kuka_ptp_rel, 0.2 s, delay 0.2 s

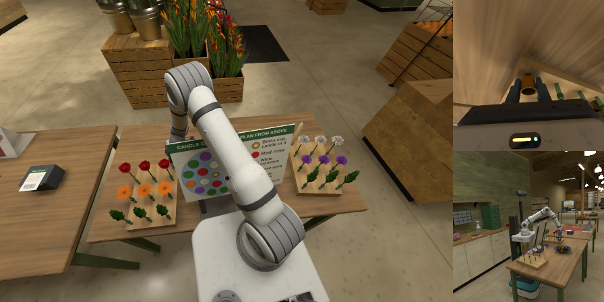R joints -22 54 99 44 37 -132, 524 294 66, -18 38 -91, -90 -43 0, 31. Torso joints 608. Base. Head -14 54. Camera -5 133 830, 57 -14 -81, -24 -97 0

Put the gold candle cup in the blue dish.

PTP_REL {A1 -0.01, A2 -0.67, A3 0.23, A4 -0.41, A5 0.30, A6 0.51}
GRIP(23.1)
